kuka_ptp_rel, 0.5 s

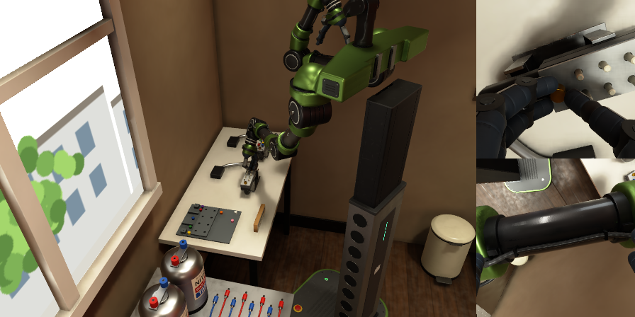R joints -5 79 126 -4 115 2, 276 -198 1626, 0 0 -100, 100 0 0, 126, tips 0 -75 146, 12 74 147, -12 74 147. L joints -27 32 52 -33 -103 -61, 581 23 954, 0 -4 -100, -7 100 -4, 7, tips 0 16 145, 12 -7 146, -12 -8 147. Torso joints 815. Base. Camera -663 1274 2261, 60 -56 -58, -71 -70 -5

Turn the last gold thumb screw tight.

R: PTP_REL {A1 0.01, A2 0.06, A3 0.07, A4 0.01, A5 -0.11, A6 0.00}
L: PTP_REL {A1 0.52, A2 2.31, A3 -4.21, A4 3.91, A5 -2.08, A6 8.71}
L: GRIP(0.0)
L: SET_thumb({thumb_x 0.0, thumb_y -6.6, thumb_z -2.6})
L: SET_index({index_x 0.0, index_y 5.2, index_z -2.5})
L: SET_middle({middle_x 0.0, middle_y 3.9, middle_z -3.4})
